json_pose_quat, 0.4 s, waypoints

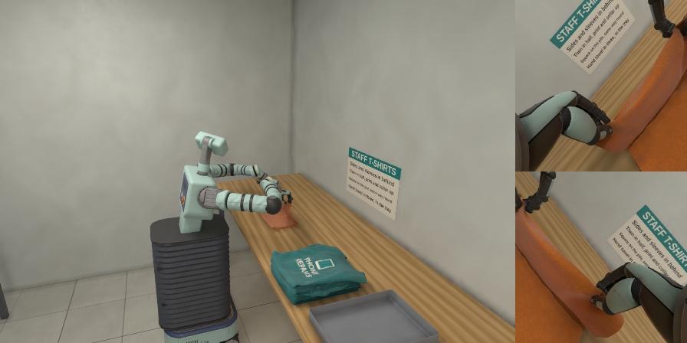R 563 -86 129, 23 3 -97, 96 14 23, 0, tips 14 36 103, 18 49 105, 4 47 104. L 566 114 128, 22 -3 -97, -96 15 -23, 1, tips 13 -34 103, 18 -48 105, 3 -47 105. Base. Camera -163 -1874 960, 28 91 -31, 96 -30 -1
{"right": {"position": [0.563, -0.086, 0.129], "rotation": [0.075, 0.649, 0.752, 0.087], "gripper": 0.000, "thumb": [0.014, 0.036, 0.103], "index": [0.018, 0.049, 0.105], "middle": [0.004, 0.047, 0.104]}, "left": {"position": [0.566, 0.114, 0.128], "rotation": [0.075, -0.647, 0.754, -0.086], "gripper": 0.001, "thumb": [0.013, -0.034, 0.103], "index": [0.018, -0.048, 0.105], "middle": [0.003, -0.047, 0.105]}, "base": [0.000, 0.000, 0.000]}

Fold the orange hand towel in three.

{"right": {"position": [0.530, -0.085, 0.091], "rotation": [0.084, 0.640, 0.757, 0.102], "thumb": [0.015, 0.053, 0.095], "index": [0.017, 0.036, 0.100], "middle": [0.004, 0.042, 0.102]}, "left": {"position": [0.532, 0.115, 0.090], "rotation": [0.085, -0.639, 0.757, -0.101], "gripper": 0.000, "thumb": [0.016, -0.053, 0.094], "index": [0.017, -0.033, 0.099], "middle": [0.004, -0.040, 0.101]}}
